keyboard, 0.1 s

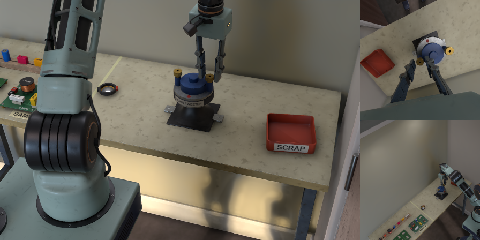R 61 783 1126, 0 100 0, -91 0 42, 33. Base. Camera 944, -2 64 76, 100 2 0

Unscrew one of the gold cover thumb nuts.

> f3
